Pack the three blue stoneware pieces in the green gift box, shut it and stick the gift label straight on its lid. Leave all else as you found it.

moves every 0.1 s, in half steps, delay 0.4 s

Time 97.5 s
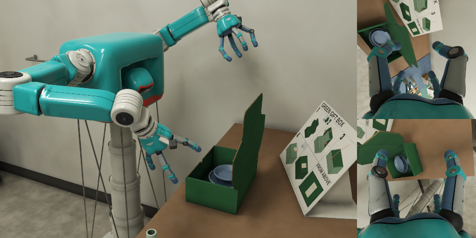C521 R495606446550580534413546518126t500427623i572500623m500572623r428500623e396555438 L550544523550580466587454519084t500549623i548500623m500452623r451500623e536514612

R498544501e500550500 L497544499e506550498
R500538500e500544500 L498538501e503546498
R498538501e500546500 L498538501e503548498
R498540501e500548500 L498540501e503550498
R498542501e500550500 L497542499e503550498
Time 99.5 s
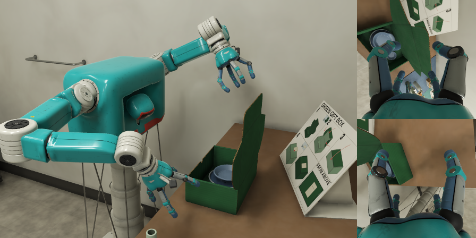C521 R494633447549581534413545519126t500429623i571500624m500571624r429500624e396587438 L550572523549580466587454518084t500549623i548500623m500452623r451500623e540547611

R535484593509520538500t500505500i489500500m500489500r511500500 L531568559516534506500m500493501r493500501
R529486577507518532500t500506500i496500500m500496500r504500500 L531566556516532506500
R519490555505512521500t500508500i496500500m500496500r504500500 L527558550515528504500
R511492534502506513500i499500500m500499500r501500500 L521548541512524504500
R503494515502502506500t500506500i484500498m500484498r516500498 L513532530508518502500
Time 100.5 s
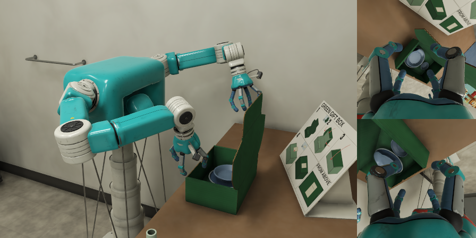C521 R507628482514593534410498543081t500452623i547500623m500547623r453500623e432589440 L564601546527591468586462465075t500544623i544500623m500456623r456500623e551565637

R500498500 L500498500502500499500
R504506499 L507498495
R511516498 L516498489
R521532495 L536500478
R531546496 L547504470
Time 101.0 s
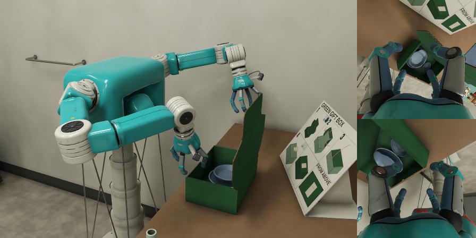C521 R507628483514593535410497543075t500455623i544500623m500544623r456500623e432589440 L565603548525591468585463463075t500544623i544500623m500456623r456500623e551566638

R531552496502498499500 L542518473
R525546495 L529532482
R515536497 L513544494
R506524501 L502546499
R498518501 L498538501
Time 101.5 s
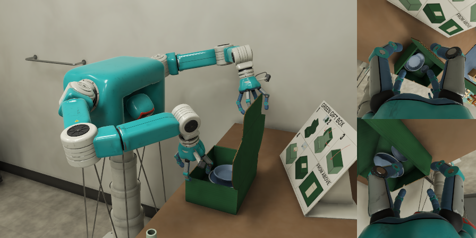C521 R511634482514593535410497543076t500455623i545500623m500545623r455500623e436593441 L571604544526592469585463462076t500544623i544500623m500456623r456500623e551567632

R498520501 L497524499
Rt500498501 L500510500
R498520501 L502502499
Rt500497501m500499501
Rt500496501
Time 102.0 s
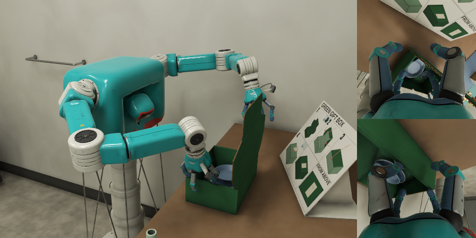C521 R516642481515592535409499542075t500457623i545500623m500545622r455500623e438597443 L577615541526592469585463462076t500544623i544500623m500456623r456500623e552573630

Rm500498502
Rt500495501
L503498498
Rt500495501
Rt500494501
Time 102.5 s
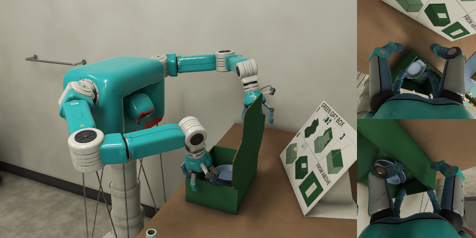C521 R516643481516592535410499543075t500457623i545500623m500546622r455500623e438597443 L576616541526591469585463462076t500544623i544500623m500456623r456500623e552574630

R498522501
hold
Rt500494501
R498520501t500493501 L497500499
L489502505
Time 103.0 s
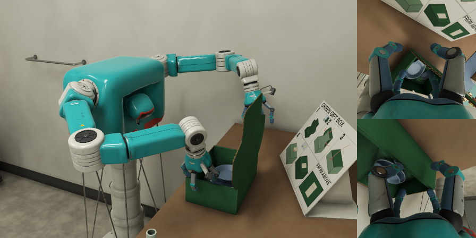C521 R516642481515592535409499542075t500457623i545500623m500545623r455500623e438597443 L577616541526591469585463462076t500544623i544500623m500456623r456500623e552574630

R498518501m500498502 L476506511
Rt500493501 L459508518
Rt500493501 L447510522
Rt500493501m500499501 L441512521e501496526
L440512512e500494514
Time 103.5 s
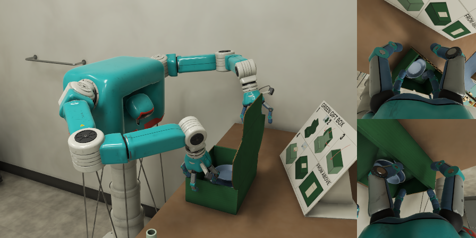C521 R516642481515592535409499542075t500457623i545500623m500545623r455500623e438597443 L575617542526591469585463462076t500544623i544500623m500456623r456500623e552574631

Rt500492501 L438510501
L441506485
Rt500492500 L447500466500500500500t500497500
Rm500500501 L459494451
L471490440t500497500
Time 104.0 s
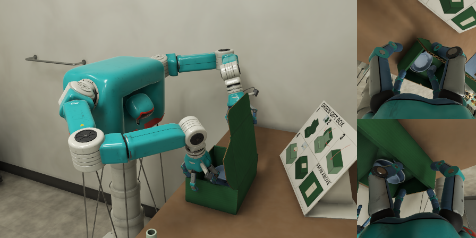C521 R516642481515592535409498542075t500456623i545500623m500544624r455500623e438597443 L560620547526591468585463463078t500547623i544500623m500456623r456500623e553573636

Rm500501500 L484490434t500497499
L494490431
L506490431
L517492433
L527496437
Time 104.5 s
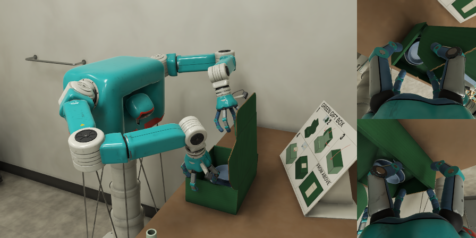C521 R516642481515592535409498542076t500455623i545500623m500544623r455500623e438597443 L549620538526591468585463463076t500545623i544500623m500456623r456500623e552573626

L535500445t500502501
Rt500494501 L536500453
L529500465t500503501
Rm500501501 L520500479t500503501
L512500492t500504501
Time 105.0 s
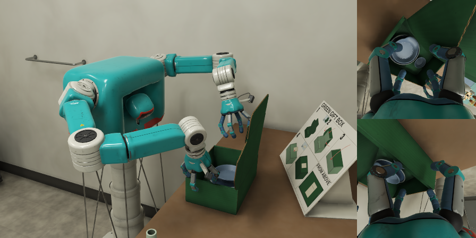C521 R516642481515592535409499542076t500455623i545500623m500544623r455500623e438597443 L552618519526591469585463463073t500542622i544500623m500456623r456500623e547573610

L507500495
L508500497t500504500
L508500497t500504500
L507500495t500505500
Rt500495500 L505500497t500505500
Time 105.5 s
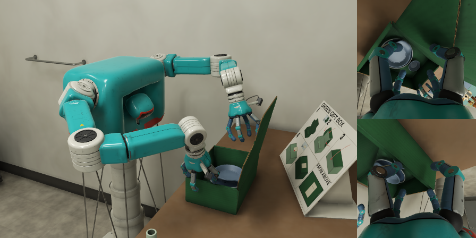C521 R516642481515592535409499542076t500455623i545500623m500545623r455500623e438597443 L557618513526591469585463463074t500543624i544500623m500456623r456500623e544574603

Rm500501502 L503498498
hold
Rt500495501
hold
hold
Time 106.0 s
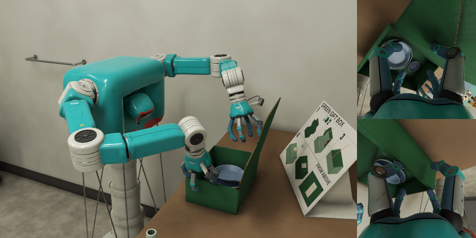C521 R516642481515592535409499542076t500455623i545500623m500545623r455500623e438597443 L558618513526591469585463463075t500544623i544500623m500456623r456500623e544574602

Rt500495501
hold
Rt500496500 Lt500504499
hold
Rm500501501
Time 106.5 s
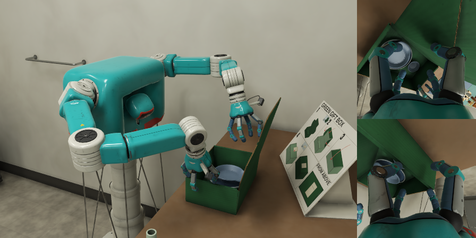C521 R516642481515592535409498542076t500455623i545500623m500545623r455500623e438597443 L558618513526591469585463463076t500545623i544500623m500456623r456500623e544574602

hold
Lt500503501
hold
Rt500496501m500501500
R497518499 L494498502
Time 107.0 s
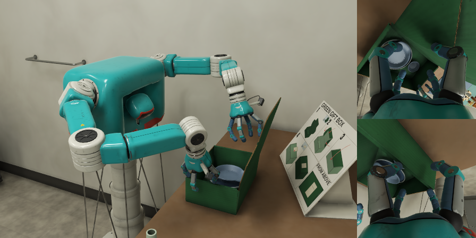C521 R516642481514592536409498542076t500455623i545500623m500545623r455500623e438597443 L559618513526591469585463463076t500545622i544500623m500456623r456500623e544574603

L481496511
Rt500496501 L459492526t500502500
Rm500501501 L437490543t500501500
L428490557
L429492570t500499500
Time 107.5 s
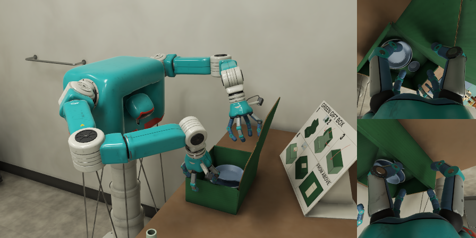C521 R516642481515592535409499542076t500456623i545500623m500545623r455500623e438597443 L557618513527591469585463463077t500546623i544500623m500456623r456500623e544574603

L445498572502502506500
L464508564502502513500t500498500
Rm500501501 L485516552501504523500
L501524540500504532500
R493506500 L513528533499506534500
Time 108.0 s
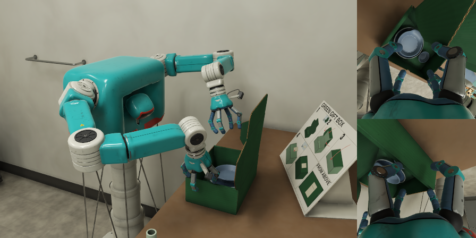C521 R516642481515592535409499542076t500455623i545500623m500545623r455500623e438597443 L541616528526591468585462463078t500547623i544500623m500456623r456500623e548571613

R482482502 L516532530501506536500
R485452496494502499500t500498500 L515532526499506534500
R498422480485504489500t500503500i495500500m500494500r505500500 L515532521498504528500
R512412465479504483500t500512498i485500498m500483497r515500498 L520536511499502520500
R520412455476504483500t500502499i497500500m500497499r503500500 L527542494501502512500
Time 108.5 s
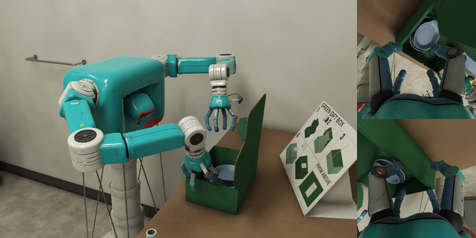C521 R515642481515592535409498542078t500453624i545500623m500545624r455500623e438597442 L539622540502595467590484459076t500545623i544500623m500456623r456500623e552577628

R523414453475506481500i504500500m500505499r496500500 L526544482
R523414453474506479500i509500501m500509501r491500501 L522542482499500503500
R525422456475504481500 L514534488
R531432457477504484500 L505526494
R540460460485504489500 L502518499
